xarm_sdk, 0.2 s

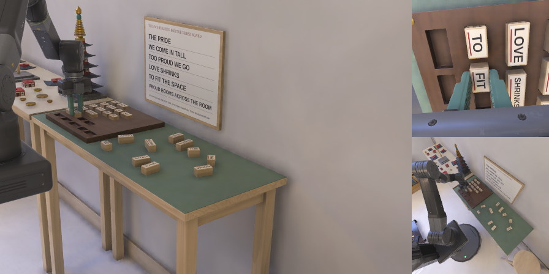R 470 368 776, 0 0 -100, 100 1 0, 23. Base. Camera -294 -1294 1324, 60 72 -34, 77 -63 3
arm.set_servo_cartesian([470.2, 367.7, 775.7, 179.9, -0.1, 90.4])
arm.set_gripper_position(177)
base.move(0.0, 0.0, 0.0)

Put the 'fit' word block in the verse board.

arm.set_servo_cartesian([470.0, 367.9, 773.5, 179.9, -0.1, 90.4])
arm.set_gripper_position(293)
base.move(-0.1, -0.2, 0.0)
